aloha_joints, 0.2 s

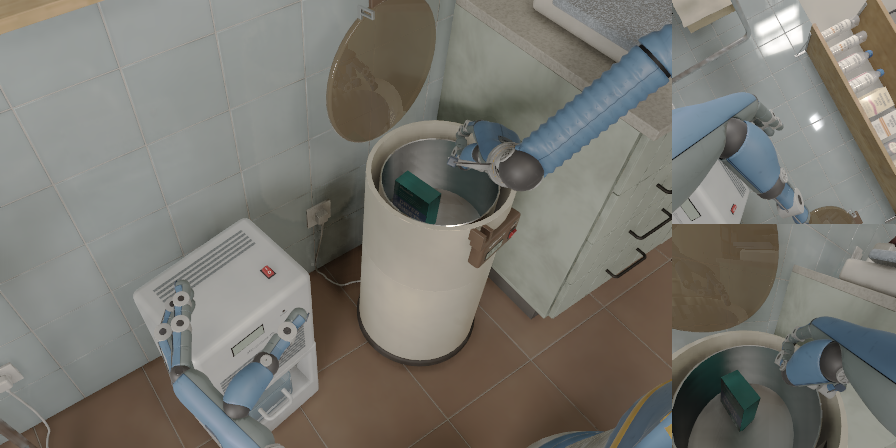R joints 100 6 43 89 54 72 -24, 792 -112 678, 33 4 -94, 63 -76 19, 0, tips 56 124 151, 50 176 193, 9 64 103, -19 60 95. L joints 138 69 -18 111 -76 74 83, 611 551 929, 67 -72 14, -73 -68 -4, 154, tips 26 17 196, 37 -167 199, 7 -168 200, -22 -169 194. Torso joints 152. Camera 123 696 1747, 52 -34 -78, -56 -83 -1
[2.400, 1.206, -0.318, 1.933, -1.327, 1.286, 1.454, 1.00, 0.026, 0.017, 0.196, 0.037, -0.167, 0.199, 0.007, -0.168, 0.200, -0.022, -0.169, 0.194, 1.744, 0.100, 0.744, 1.553, 0.938, 1.258, -0.414, 0.00, 0.056, 0.124, 0.151, 0.050, 0.176, 0.193, 0.009, 0.064, 0.103, -0.019, 0.060, 0.095, 0.152]

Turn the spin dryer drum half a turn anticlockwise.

[2.400, 1.205, -0.318, 1.933, -1.327, 1.286, 1.454, 1.00, 0.026, 0.017, 0.196, 0.037, -0.167, 0.199, 0.007, -0.168, 0.200, -0.022, -0.169, 0.194, 1.733, 0.096, 0.746, 1.539, 0.944, 1.259, -0.410, 0.00, 0.056, 0.123, 0.151, 0.050, 0.176, 0.193, 0.009, 0.064, 0.103, -0.019, 0.060, 0.095, 0.152]
